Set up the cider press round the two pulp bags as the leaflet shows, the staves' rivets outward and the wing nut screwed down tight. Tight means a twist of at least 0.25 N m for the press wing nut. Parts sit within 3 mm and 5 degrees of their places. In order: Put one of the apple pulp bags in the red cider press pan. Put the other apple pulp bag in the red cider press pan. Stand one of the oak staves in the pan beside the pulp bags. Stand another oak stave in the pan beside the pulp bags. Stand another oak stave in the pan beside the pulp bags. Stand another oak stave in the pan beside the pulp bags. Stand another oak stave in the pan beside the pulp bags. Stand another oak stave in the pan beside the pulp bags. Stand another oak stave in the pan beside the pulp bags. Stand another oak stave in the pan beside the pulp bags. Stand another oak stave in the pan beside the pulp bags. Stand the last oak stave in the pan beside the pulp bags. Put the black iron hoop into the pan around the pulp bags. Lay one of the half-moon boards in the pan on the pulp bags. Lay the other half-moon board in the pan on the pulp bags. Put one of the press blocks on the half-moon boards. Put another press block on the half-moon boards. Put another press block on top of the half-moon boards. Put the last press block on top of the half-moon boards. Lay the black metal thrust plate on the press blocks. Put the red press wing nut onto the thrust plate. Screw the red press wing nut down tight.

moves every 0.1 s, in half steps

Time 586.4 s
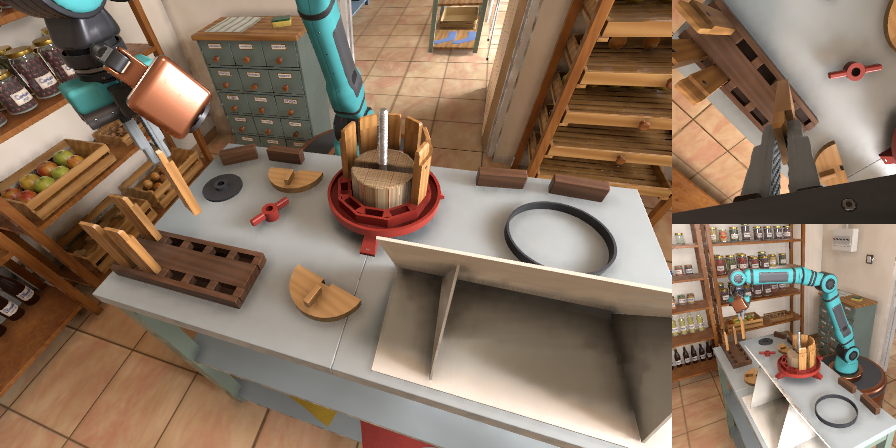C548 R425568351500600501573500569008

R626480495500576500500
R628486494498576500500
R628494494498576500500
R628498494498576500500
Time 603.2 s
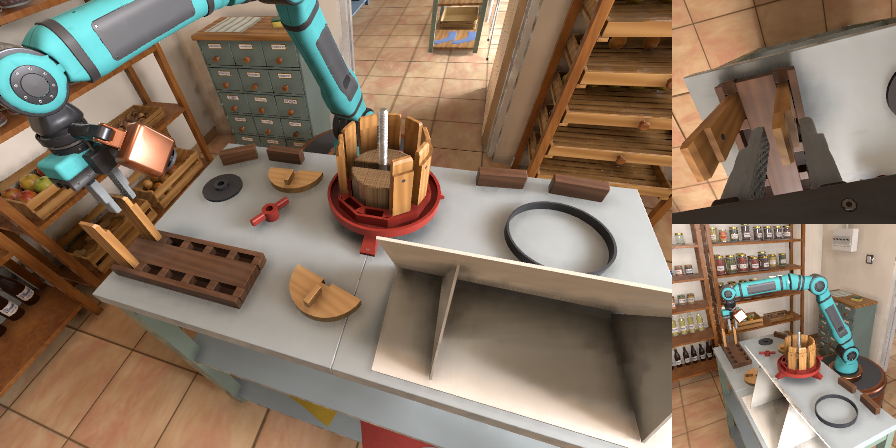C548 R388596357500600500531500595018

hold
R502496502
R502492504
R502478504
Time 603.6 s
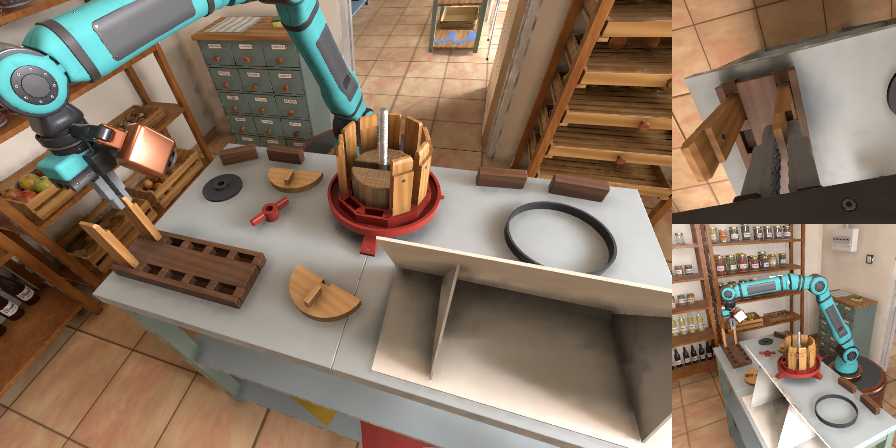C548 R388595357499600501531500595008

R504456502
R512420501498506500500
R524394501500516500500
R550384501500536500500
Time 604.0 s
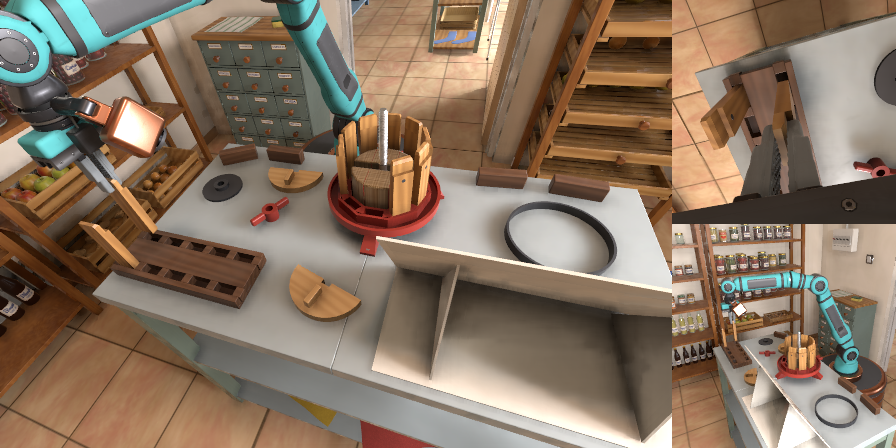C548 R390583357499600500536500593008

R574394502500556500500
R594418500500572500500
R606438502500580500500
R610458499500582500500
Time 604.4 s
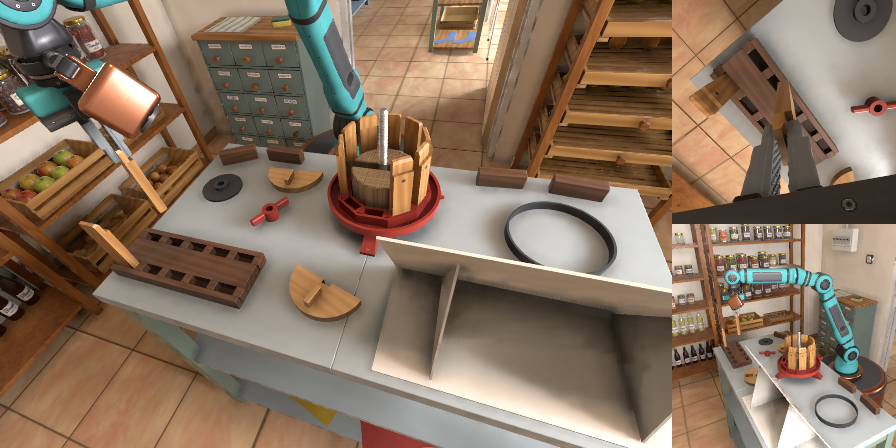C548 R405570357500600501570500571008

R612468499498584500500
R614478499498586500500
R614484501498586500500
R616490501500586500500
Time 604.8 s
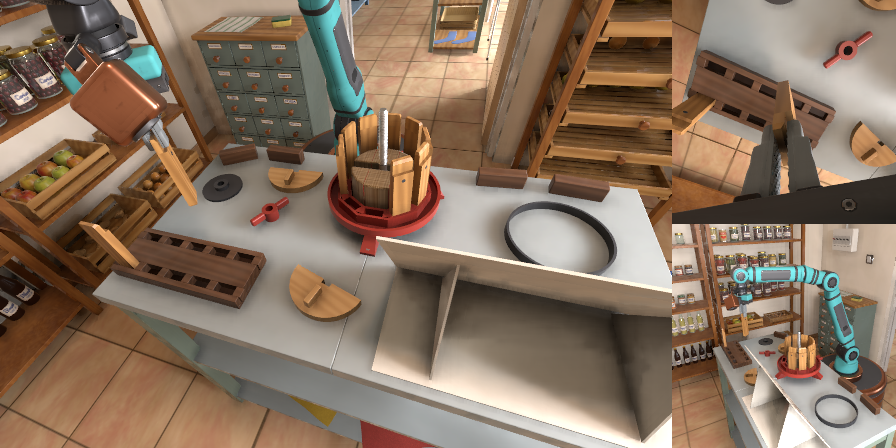C548 R422566356500600501594500534008

R616496501500586500500
R616500501498588500500
R614504499498588500500
R614504499498588500500
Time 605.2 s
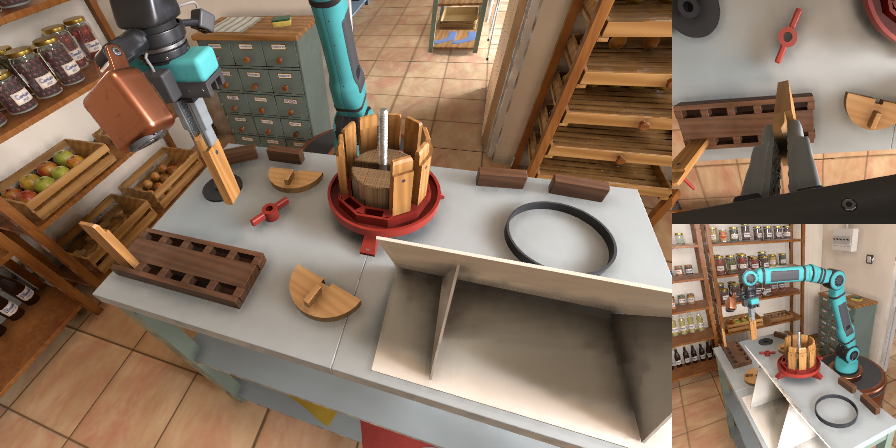C548 R441567356500600500599500484008

R614506499500586498500
R616508499500586498500
R616508501500586500500
R616508501500588500500
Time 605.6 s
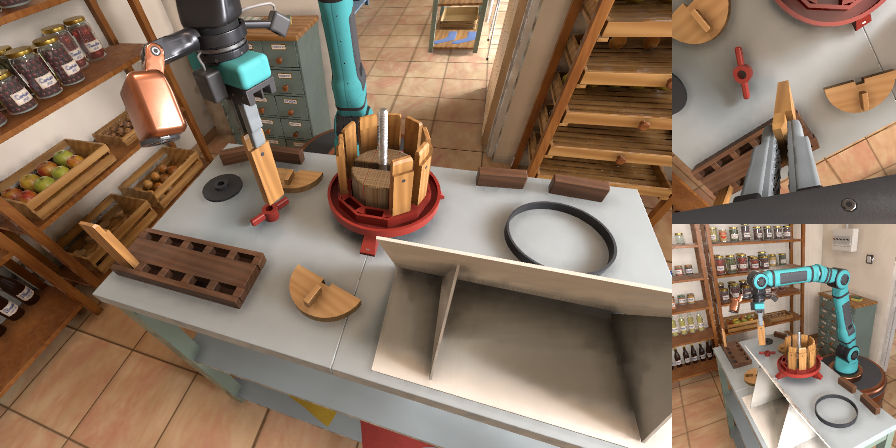C548 R462569356500600500574500433008

R614510501500588500500
R614510501500588500500
R614512499500586500500
R614512499500586500500
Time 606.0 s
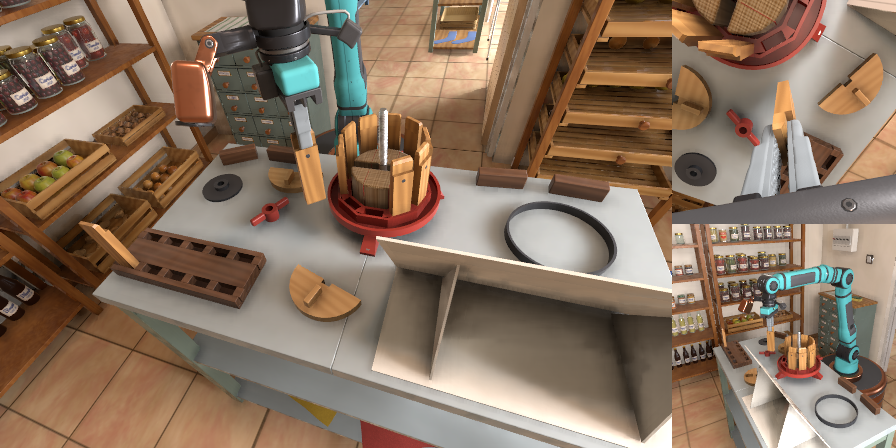C548 R481571356500600500532500405008

R614516499500586500500
R610518499500584500500
R604522500500580500500
R582524501500564500500
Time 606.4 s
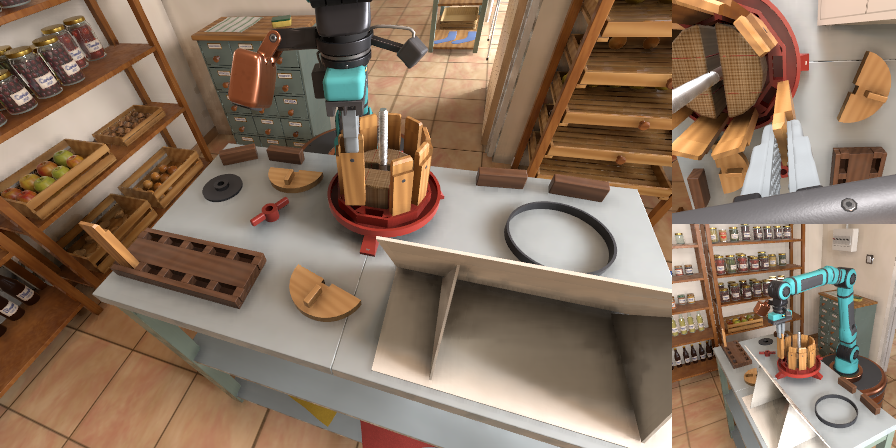C548 R500575355499600500483499401008

R558522501500544498500
R530514502500524498500
hold
hold
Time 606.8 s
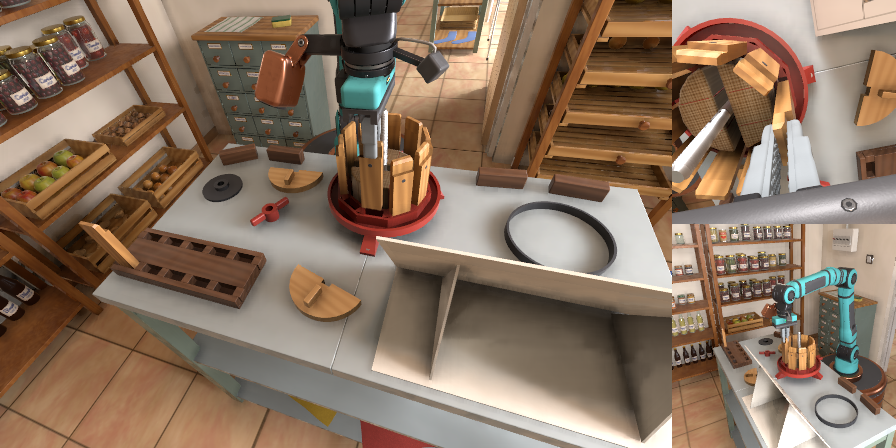C548 R505577355500600500469500405008

R500498502
hold
R502500502
R502510504
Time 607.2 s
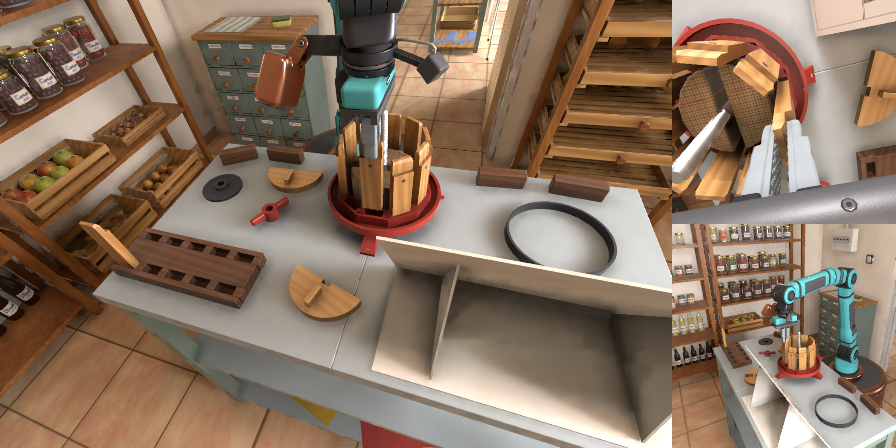C548 R505578355500600500469500405008

R502520504
R502526504
R502526502
R502528502
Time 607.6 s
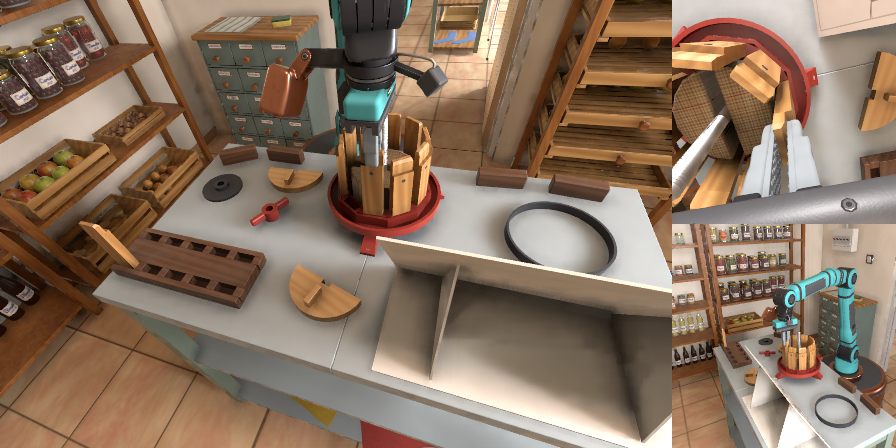C548 R506582356500600500469500405008

R500530502
R500528502
R500522502
R500512502
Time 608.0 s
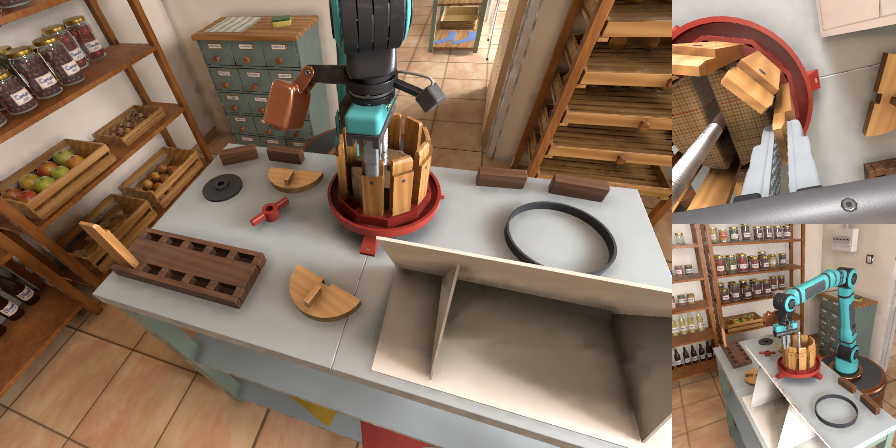C548 R506587356500600500469500405008

R500504502
hold
hold
R500502502500500500520
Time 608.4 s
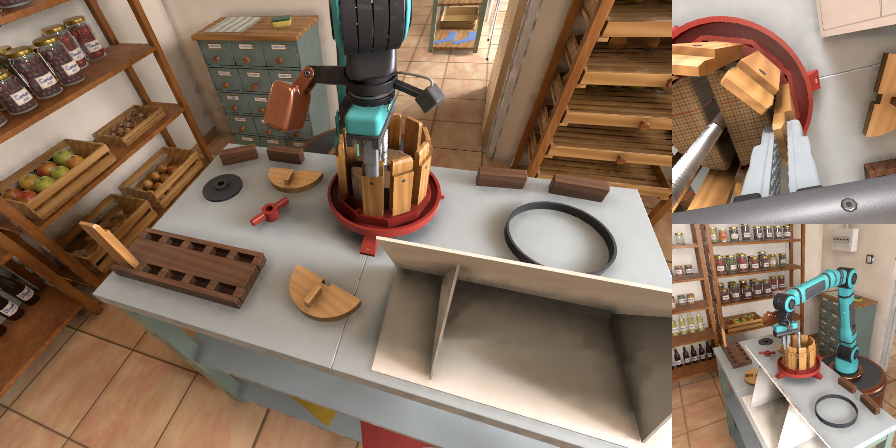C548 R506587356500600500469500405008

hold
hold
hold
R500486502
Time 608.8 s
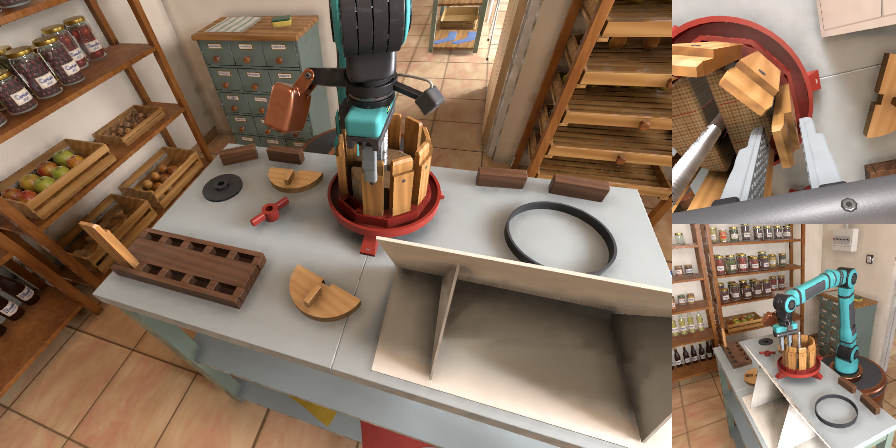C548 R506588356500600500469500405028

R500470502
R494442500
R486416501
R458402496
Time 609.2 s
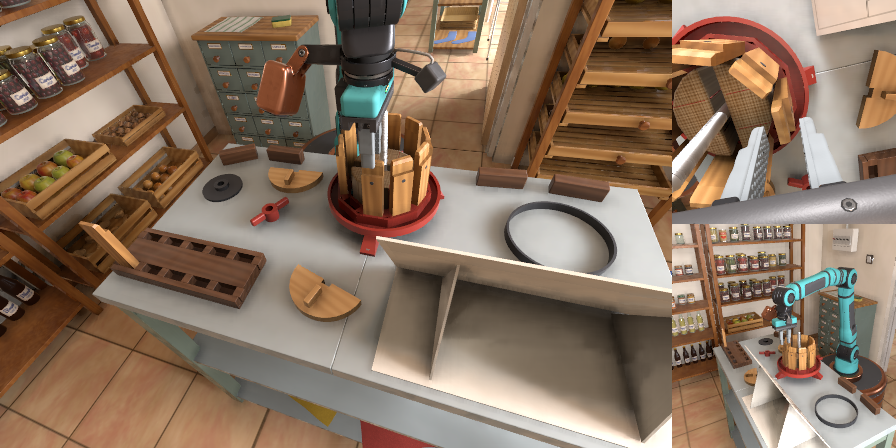C548 R504578355500600499469500405028

R419404493
R379424487
R355450485
R343474483
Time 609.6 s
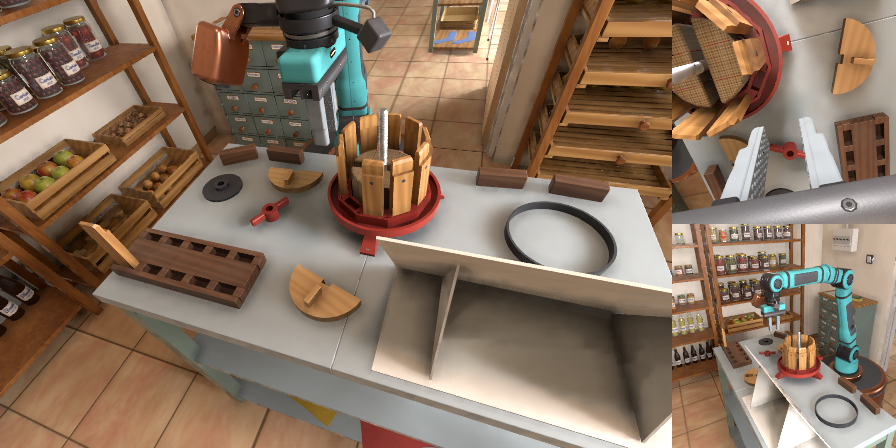C548 R485566353501600500469500405028

R339490484
R337500484
R335508482
R337514484
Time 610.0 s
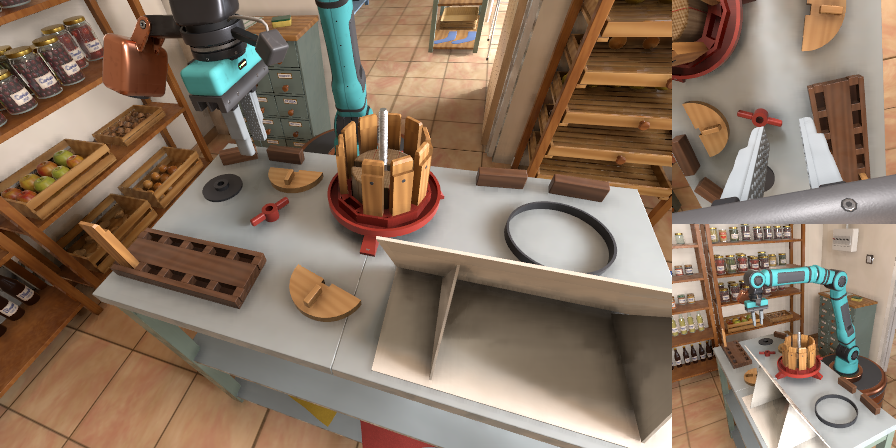C548 R458566350501600500469500405028

R337520484
R339524484
R339526484
R339528484
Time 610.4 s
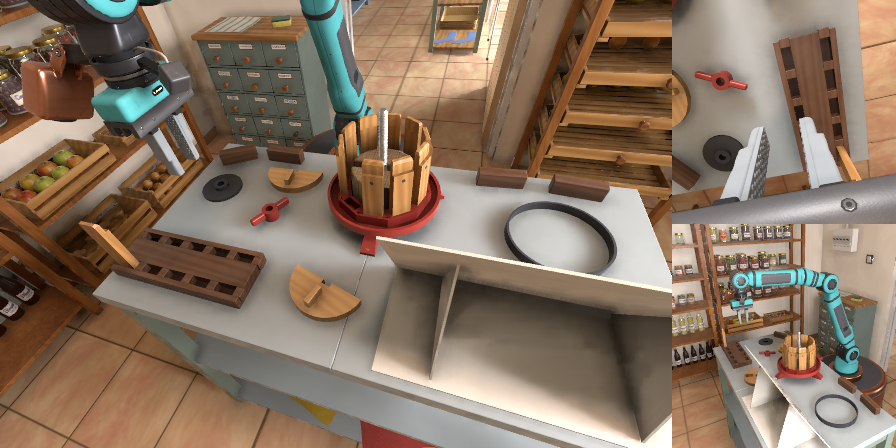C548 R431570346501600500469500405028

R341530483
R341532483
R343536483
R347542483
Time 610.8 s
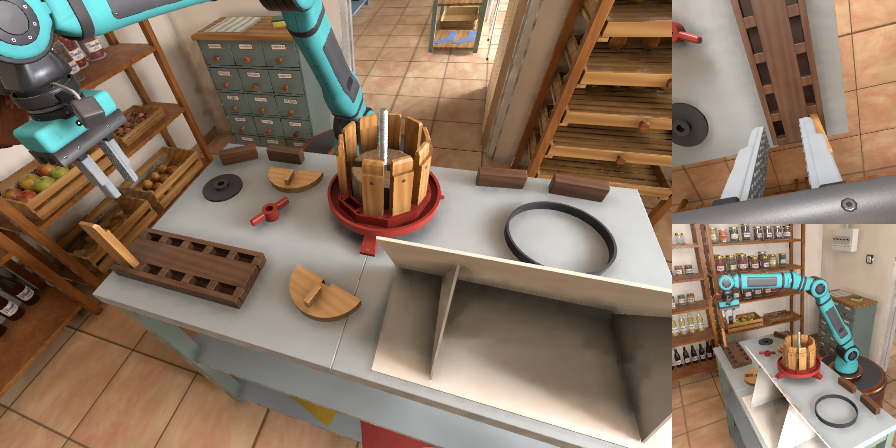C548 R404576343501600500469500405028

R353550485
R377554487
R413552493
R456538497
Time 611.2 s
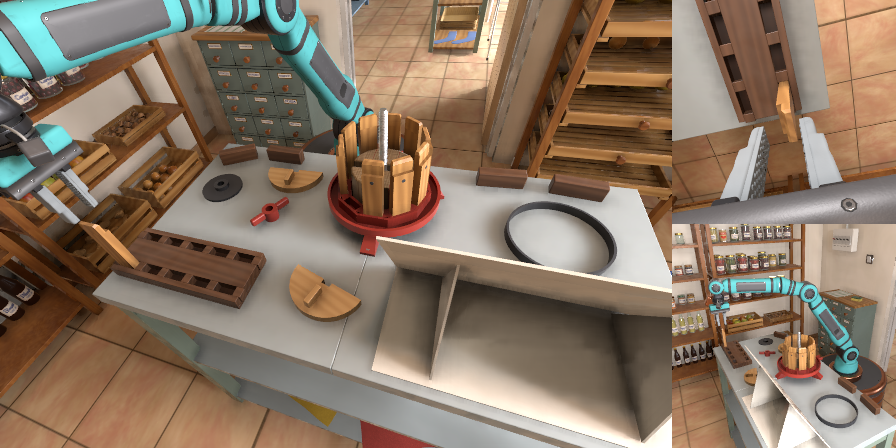C548 R384585340501600500469500405028

R484518501
hold
R500498502
hold
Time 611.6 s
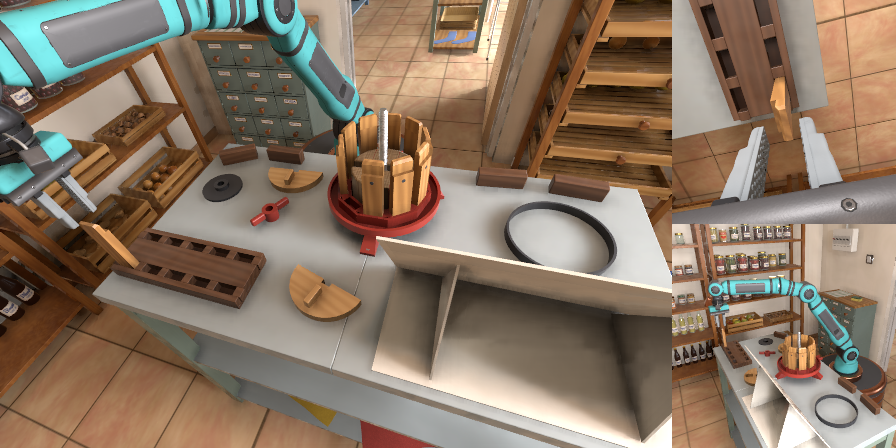C548 R383587340500600500469500405028

hold
R502504502500500502500
R502514500
R502526500
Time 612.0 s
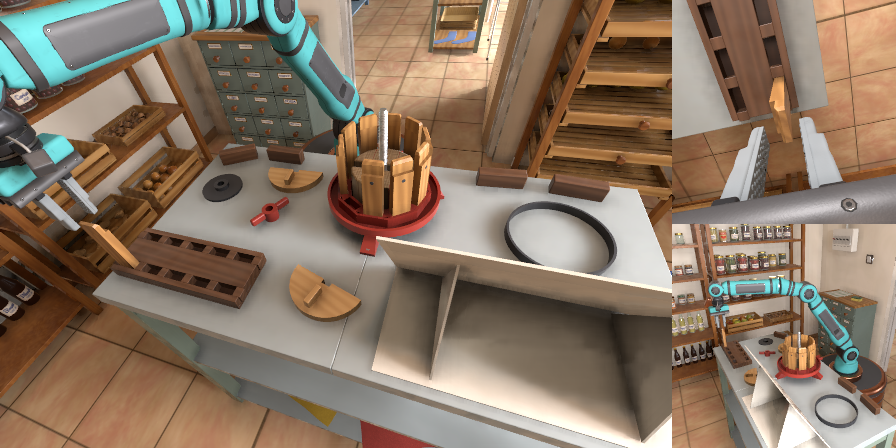C548 R383589340500600500469500405028

R502536500
R502536502
R502528502
R502516504
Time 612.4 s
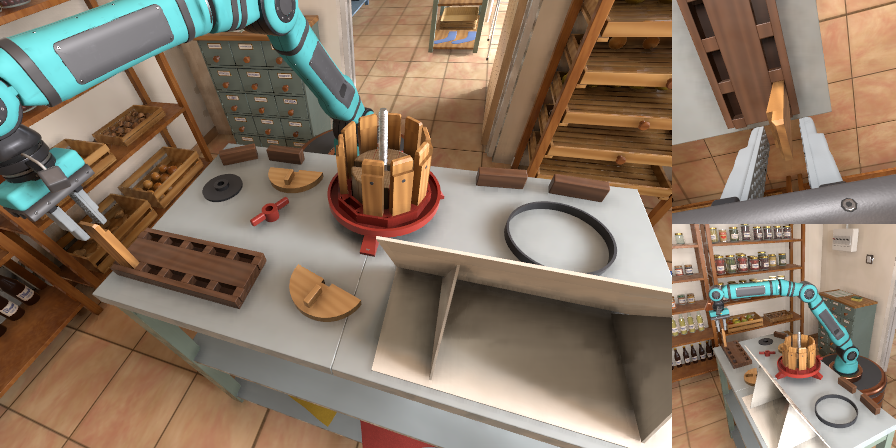C548 R383595340500600500469500405028

R502504502500500500472
hold
hold
hold
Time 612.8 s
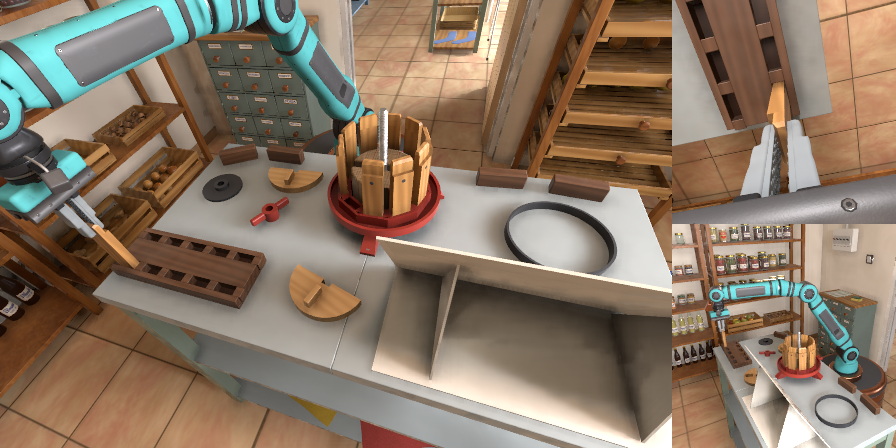C548 R383595340500600500469500405008

R500494502
R500480502
R502458504498498502500
R512424505498494502500
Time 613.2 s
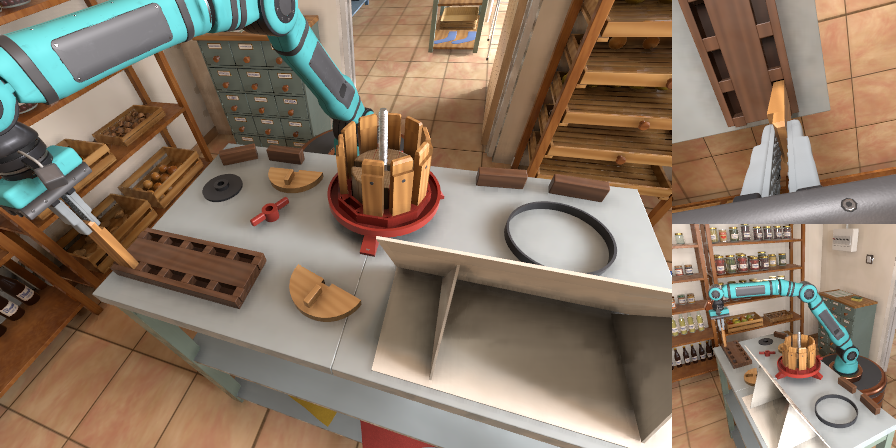C548 R382592340499600500469500405008

R525396509500486500500
R551390513500468500500
R573400518500452500500
R597422522500436500500
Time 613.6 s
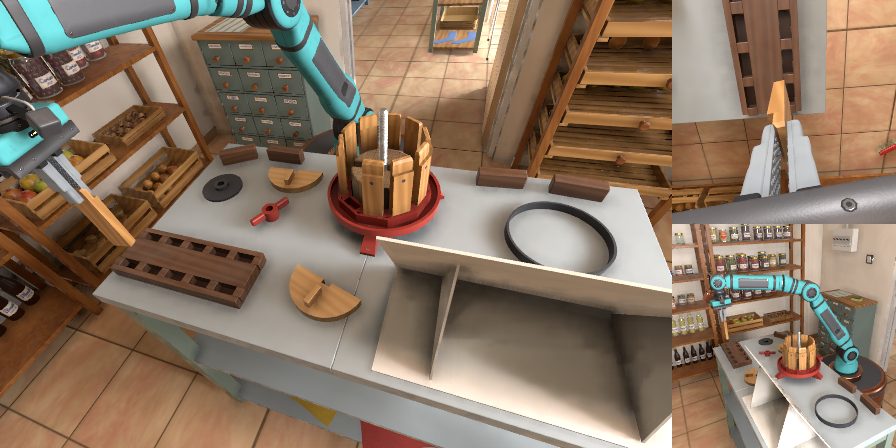C548 R391575342499600500488500401008

R610442526500430500500
R616464527500426500500
R618480527500424498500
R620488527500424498500
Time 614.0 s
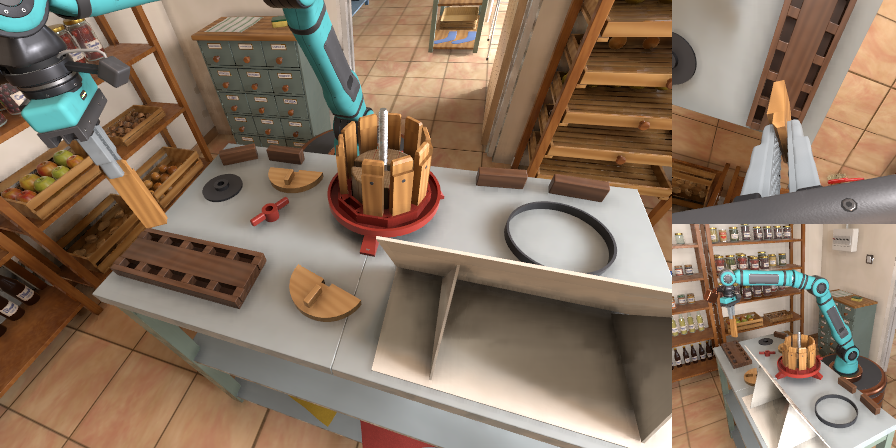C548 R410569346499600500531500405008

R620496527500422498500
R618500527500424500500
R620500527498422500500
R620500527500424500500
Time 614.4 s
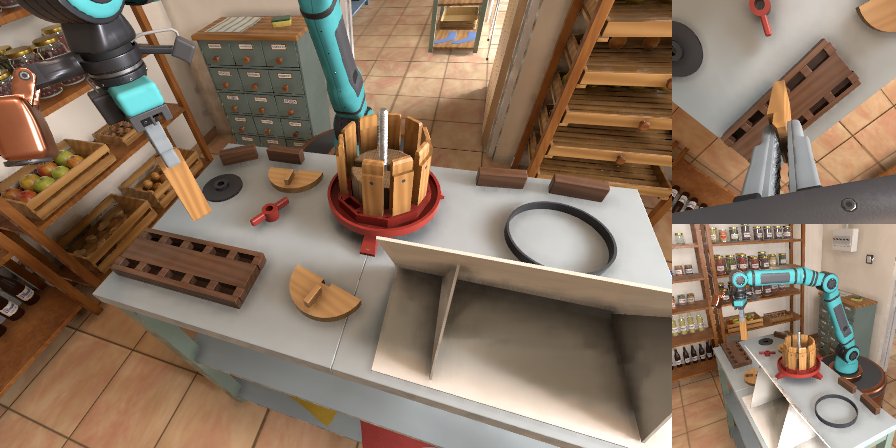C548 R430570350499600500570500429008

R620500527500424498500
R620502525500424498500
R620502525500424498500
R620502523500422500500
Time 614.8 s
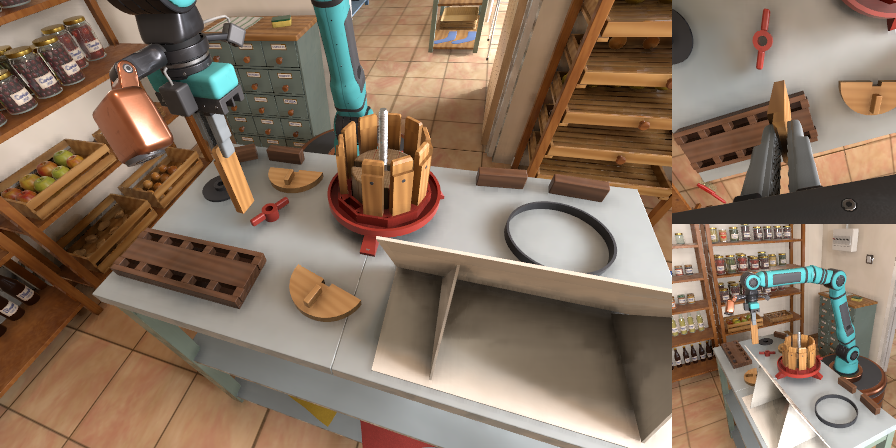C548 R450571354499600500594500467008

R619502521500422500500
R619502521500422498500
R619502519500424498500
R621502519500424498500
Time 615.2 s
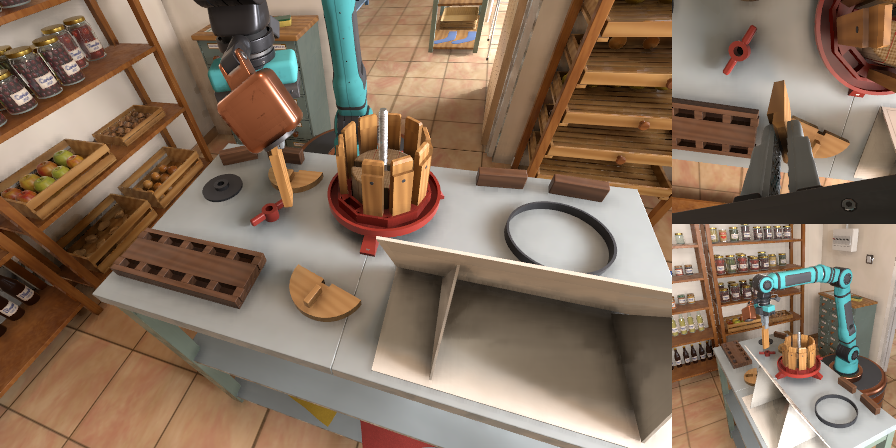C548 R469572358499600500599501512008

R621506519500426498500
R621512519500428498500
R613520521500436498500
R591524521500452500500
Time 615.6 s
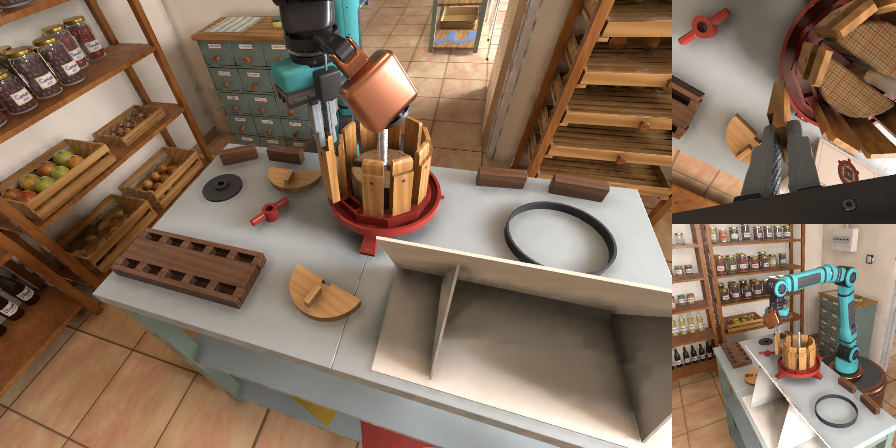C548 R489574361500600499586501551008

R565526518500470500500
R535518512
hold
R504500504
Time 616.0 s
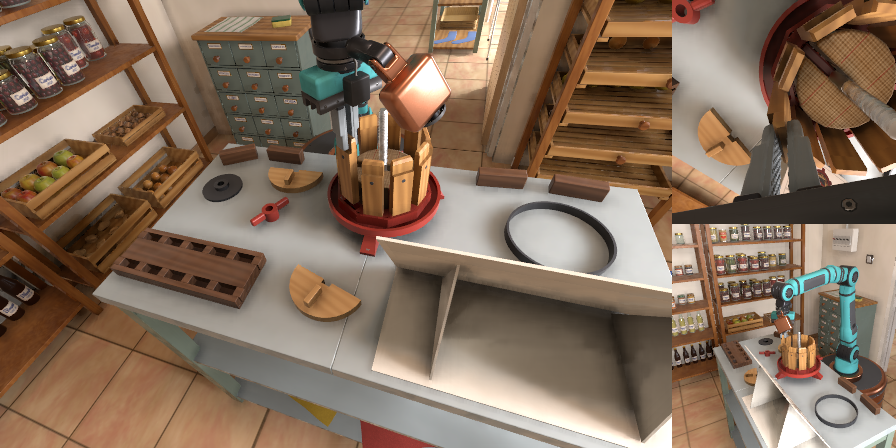C548 R495578363500600499581501559008

hold
hold
R502508502
R502520504
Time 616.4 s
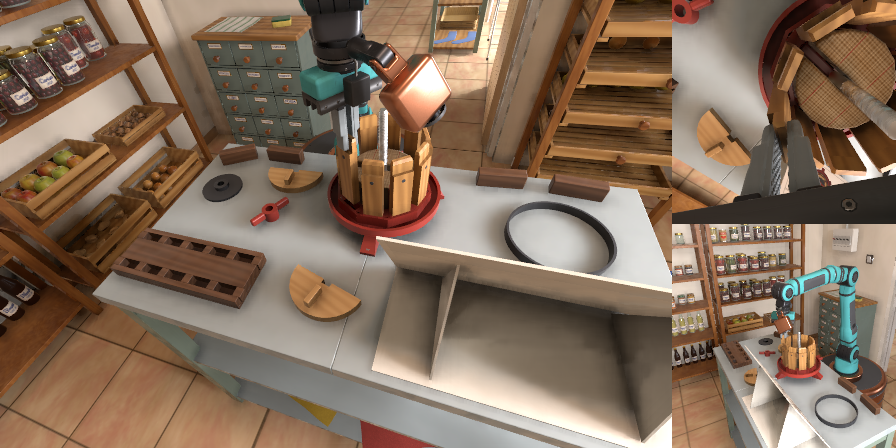C548 R496578363500600499581501558008

R502528504
R502526502
R502526502
R500530502
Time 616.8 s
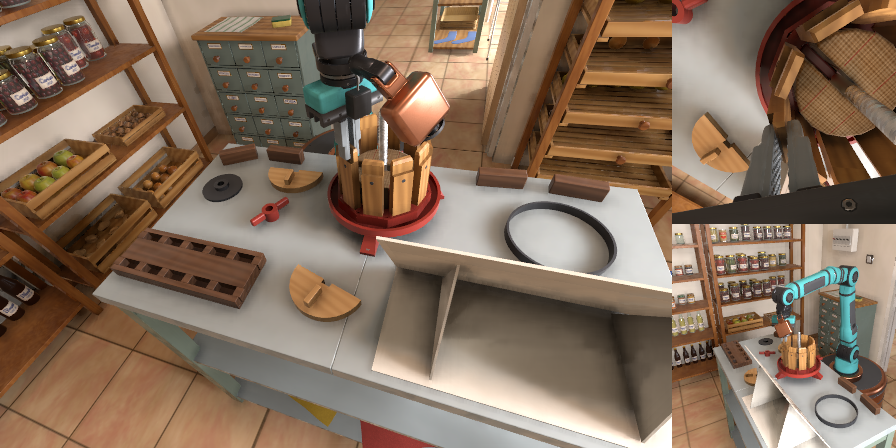C548 R496583363500600500581501558008

R500528502
R500522502
hold
hold
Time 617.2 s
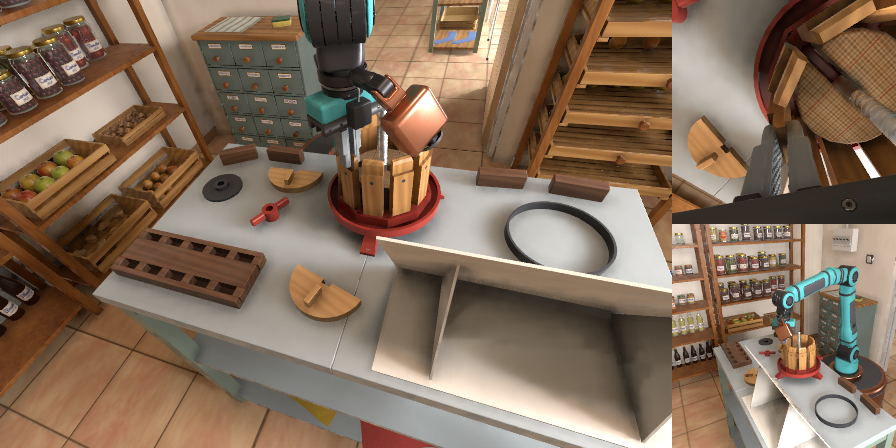C548 R496587363500600499581501558008

hold
hold
R500502500500498498520
hold
